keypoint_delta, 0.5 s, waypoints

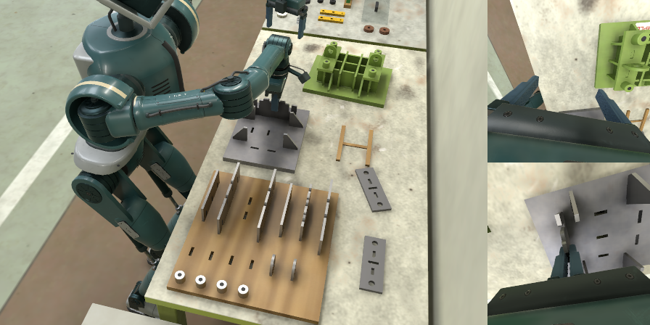R 99 963 1196, 0 100 0, -25 0 -97, 6. L 137 856 1463, 0 100 1, 81 1 -58, 110. Base. Camera 1875, 0 71 70, 100 0 0

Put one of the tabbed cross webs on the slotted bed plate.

R500502500504500515496500485 L499501500500499499501499501 B500500500
